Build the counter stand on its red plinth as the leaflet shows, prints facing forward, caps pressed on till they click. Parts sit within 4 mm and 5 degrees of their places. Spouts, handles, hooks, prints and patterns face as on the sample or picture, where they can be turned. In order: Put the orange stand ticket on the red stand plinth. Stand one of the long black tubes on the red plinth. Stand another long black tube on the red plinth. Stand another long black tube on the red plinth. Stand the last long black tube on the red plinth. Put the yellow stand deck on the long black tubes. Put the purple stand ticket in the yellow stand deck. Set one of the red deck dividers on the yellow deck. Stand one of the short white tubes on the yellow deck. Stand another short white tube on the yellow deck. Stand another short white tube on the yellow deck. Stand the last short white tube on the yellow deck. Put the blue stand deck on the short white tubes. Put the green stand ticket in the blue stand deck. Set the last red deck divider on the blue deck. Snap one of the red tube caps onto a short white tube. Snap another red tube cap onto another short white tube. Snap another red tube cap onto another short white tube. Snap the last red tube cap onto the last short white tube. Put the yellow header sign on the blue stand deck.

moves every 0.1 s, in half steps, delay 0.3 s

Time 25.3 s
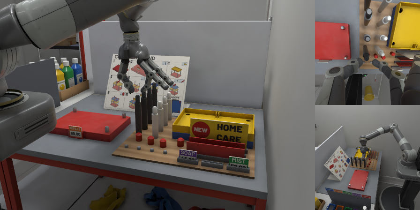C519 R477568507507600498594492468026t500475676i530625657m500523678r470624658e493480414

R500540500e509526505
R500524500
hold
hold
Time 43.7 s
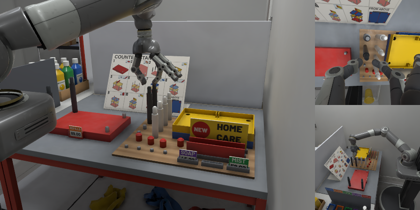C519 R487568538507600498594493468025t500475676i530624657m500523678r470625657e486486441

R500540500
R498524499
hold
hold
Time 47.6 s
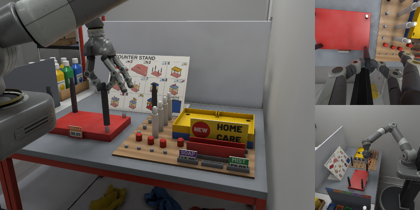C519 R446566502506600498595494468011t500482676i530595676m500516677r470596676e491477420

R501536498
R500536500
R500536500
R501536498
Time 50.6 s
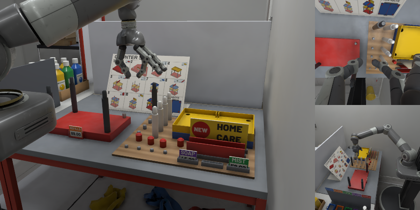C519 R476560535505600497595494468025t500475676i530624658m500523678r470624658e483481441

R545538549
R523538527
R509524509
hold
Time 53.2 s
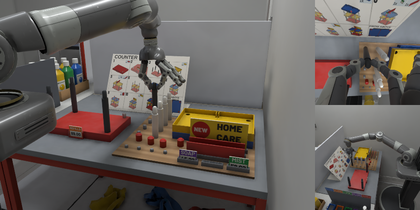C519 R493578554507600497594493468013t500481676i530623658m500517678r470624658e478497458

R500476500i500492506r500492506e500492494
R493460496i500492505r500492505e501482492
R484450491i500492505r500492505e500470487
R463448484i500492505r500492505e503462480
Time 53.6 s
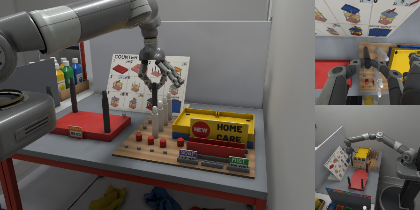C519 R493577554507600498594493468011t500482675i530613666m500516677r470614665e478496458

R437452473i500492505r500492505e506456470
R420458467i500493504r500492504e506458468
R413466463i500496502r500492504e506462470
R411478462e504470474
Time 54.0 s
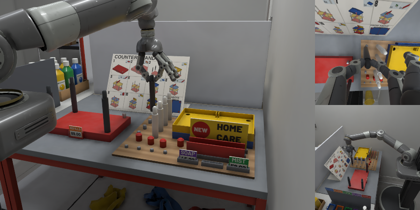C519 R486567551507600498594493467011t500482675i530604672m500516677r470605671e479488453

R411488462i500498500m500480492r500496502e503478480
R428502470e504492489
R455518483i500497501e505506497
R479524493e504510501
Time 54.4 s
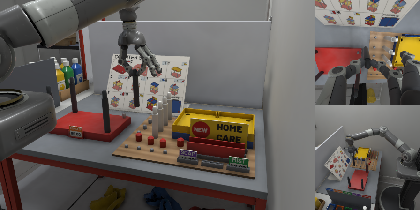C519 R467560543508600498594492468011t500482675i530598675m500516677r470596676e480480447

hold
hold
hold
hold
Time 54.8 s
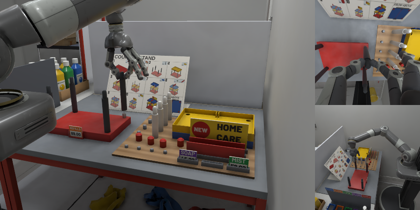C519 R459563539507600498594492468011t500482675i530595676m500516677r470595676e480481447

hold
R500514500
R498528499502498501500
R499536502
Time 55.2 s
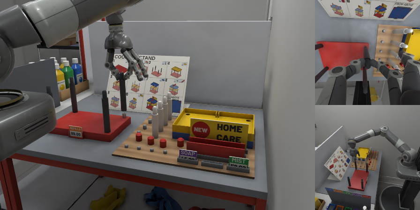C519 R459563539507600498594493468011t500482675i530595676m500516677r470595676e480481447

R500536500500500500500
R501534498
R501536498
R500536500e507524504
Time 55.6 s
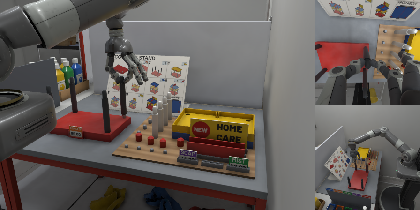C519 R459569540506600498595493468011t500482675i530595676m500516677r470595676e481485447

R501534498
R501536498
hold
hold
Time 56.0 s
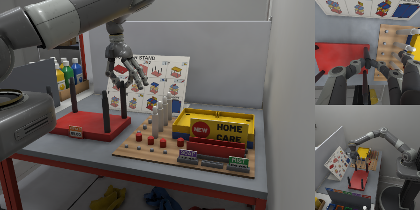C519 R458573540507600499595493468011t500483674i530595676m500517676r470595676e482487448

R501518496t500509497m500484495
R501506496t500503499m500494499
R503504499t500499500m500501500
Rt500498500m500502500
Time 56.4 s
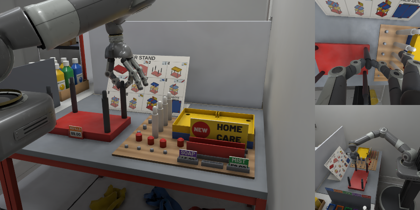C519 R458573540507600499594493468011t500483674i530595676m500517676r470595676e482487448

Rt500497500m500502500
Rt500498500
Rt500498500
R500498500m500501499
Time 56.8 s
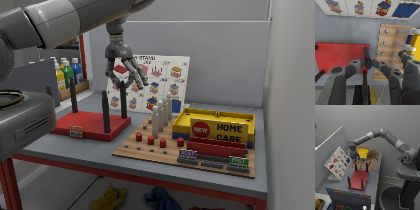C519 R459573539507600498595493468015t500482674i530595676m500520677r470595676e482486448

R500476500
R498454499t500499500m500500499e494478494
R499444497t500497501i500512494m500501501r500512494e494476494
R501450498t500496502i500517491m500502502r500519489
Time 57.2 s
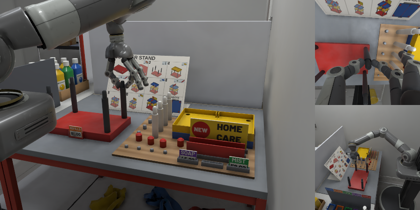C519 R459571539506600498595493468018t500480674i530595676m500520676r470595676e482485447

R502470501i500517490r500519488
Rt500497501i500516489m500501501r500516489
Ri500513490m500501500r500511492
Ri500510492m500501500r500508494
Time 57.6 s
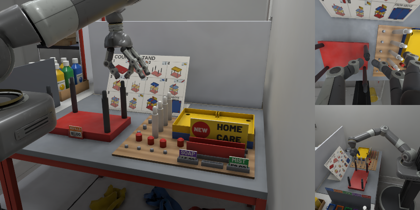C519 R459561539507600498595493468023t500477675i530610668m500522678r470611667e480480446

Rt500498500r500505496
Rt500485503i500502498m500515503r500502498
Rt500452504i500498501m500544504r500498501
Rt500427493i500496502m500570495r500499500
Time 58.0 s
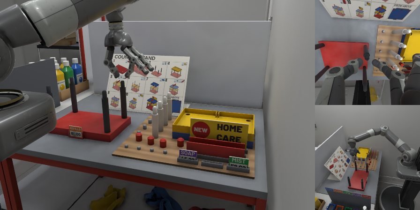C519 R459561539507600498595493468026t500475676i530623658m500523678r470624658e480480446

Rt500426481i500496502m500569485r500497501
Rt500447477m500546483r500497501
Rt500470482i500499500m500529483
hold
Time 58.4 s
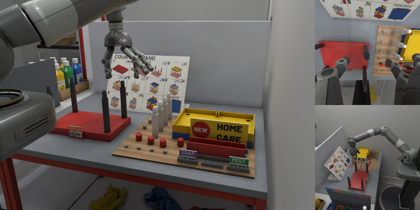C519 R459561539507600498595493468153t500411675i530619660m500590677r470621659e480480446

hold
hold
Rt500497497
R503500499
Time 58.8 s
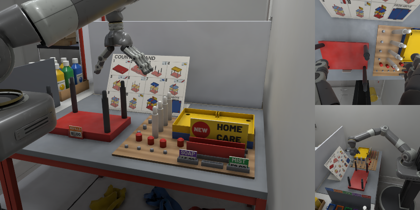C519 R459561539507600498595493468153t500383658i530618660m500617661r470619660e480480446

R520494490500496500500t500499499
R541492478500492500500
R557500468499482502500
R564510466499470502500e527504458
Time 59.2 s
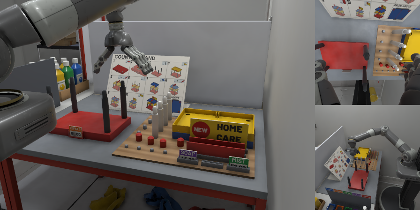C519 R460560538507600498595493469153t500381656i530618660m500617661r470619660e481480445

R561516470497464501500e525510462
R558518473497464503500e521510469
R556520478497464503500e517510474
R554520482499464502500e516512476
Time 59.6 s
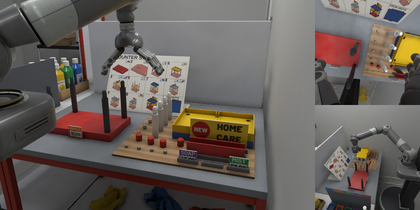C519 R473562531506600499599494490153t500380656i530618660m500617661r470619660e486480436

R554520482499464502500e514510477
R556520485499466502500e512512483
R557522487499466502500e511514487
R557522487497464501500e510516489
